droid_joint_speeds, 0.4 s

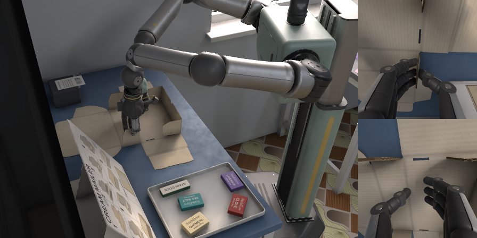R joints 111 10 -127 79 -59 23 -35, 628 -76 835, 6 1 -100, -97 -25 -6, 26, tips 0 -23 145, 23 21 146, 0 21 147, -23 22 147. L joints 108 13 -116 73 -73 20 72, 641 102 867, 5 1 -100, -22 98 0, 0, tips 0 8 144, 23 -7 146, 0 -6 146, -23 -6 146. Torso joints 625. Base. Camera 607 1237 1820, -9 -78 -62, -99 11 1

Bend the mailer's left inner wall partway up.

[-0.02, -0.03, -0.01, -0.06, 0.00, 0.03, -0.02, 0.79, 0.000, 0.000, 0.000, 0.000, 0.000, 0.000, 0.000, 0.000, 0.000, 0.000, 0.000, 0.000, -0.02, -0.02, -0.02, -0.06, 0.01, 0.02, -0.04, 1.00, 0.000, 0.000, 0.000, 0.000, 0.000, 0.000, 0.000, 0.000, 0.000, 0.000, 0.000, 0.000, 0.000, -0.194, -0.068, 0.003]
